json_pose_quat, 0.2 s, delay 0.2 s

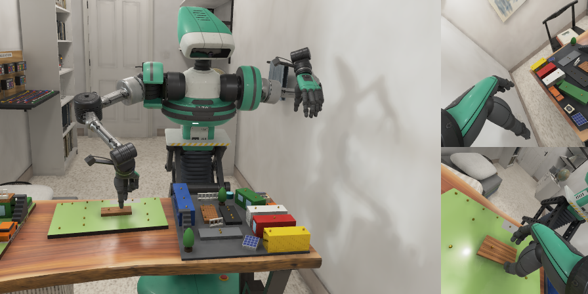R 413 -310 818, -1 0 -100, -100 2 1, 48, tips 15 15 125, 24 77 125, 6 78 125, -10 40 66, -21 39 59. L 360 328 1126, 0 -1 -100, -100 1 0, 96, tips 15 12 123, 21 -106 124, 4 -106 125, -13 -107 122, -28 -104 102. Base. Camera 1654 -231 1336, -95 19 -25, 19 98 5
{"right": {"position": [0.413, -0.310, 0.818], "rotation": [0.003, 0.700, -0.715, -0.001], "gripper": 0.048, "thumb": [0.015, 0.015, 0.125], "index": [0.024, 0.077, 0.125], "middle": [0.006, 0.078, 0.125], "ring": [-0.010, 0.040, 0.066], "little": [-0.021, 0.039, 0.059]}, "left": {"position": [0.360, 0.328, 1.126], "rotation": [0.001, 0.703, -0.711, 0.003], "gripper": 0.096, "thumb": [0.015, 0.012, 0.123], "index": [0.021, -0.106, 0.124], "middle": [0.004, -0.106, 0.125], "ring": [-0.013, -0.107, 0.122], "little": [-0.028, -0.104, 0.102]}, "base": [0.000, 0.000, 0.000]}

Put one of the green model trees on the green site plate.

{"right": {"position": [0.402, -0.229, 0.846], "rotation": [0.004, 0.613, -0.790, -0.001], "gripper": 0.035, "thumb": [0.016, 0.027, 0.123], "index": [0.023, 0.070, 0.125], "middle": [0.006, 0.071, 0.124], "ring": [-0.010, 0.040, 0.064]}}
